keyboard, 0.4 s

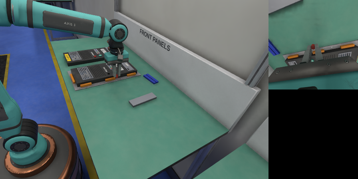R -58 442 704, 1 100 -1, -87 1 -48, 13. Camera 525, 5 61 79, 100 -8 0

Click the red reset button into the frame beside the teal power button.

> a40 f20 w62 x13
